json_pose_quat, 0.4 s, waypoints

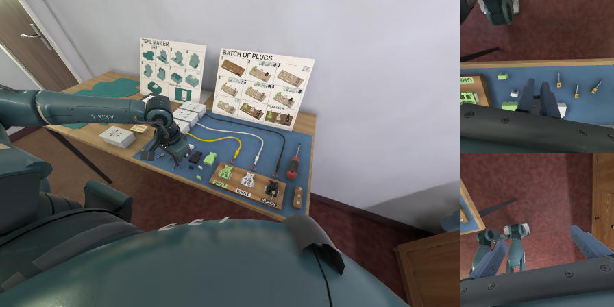R 329 -350 201, 0 0 -100, 0 -100 0, 110. L 336 320 53, 0 0 -100, 25 97 0, 13. Base. Head 23 49. Camera 101 30 481, 61 26 -75, 39 -92 0
{"right": {"position": [0.329, -0.350, 0.201], "rotation": [0.001, -1.000, 0.000, 0.000], "gripper": 0.110}, "left": {"position": [0.336, 0.320, 0.053], "rotation": [0.001, 0.125, 0.992, 0.002], "gripper": 0.013}, "base": [0.000, 0.000, 0.000], "head": [0.399, 0.849]}

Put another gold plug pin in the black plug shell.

{"right": {"rotation": [0.000, -1.000, 0.000, 0.000]}, "left": {"position": [0.328, 0.466, 0.054], "rotation": [-0.002, 0.182, 0.983, 0.002]}, "head": [0.397, 0.849]}
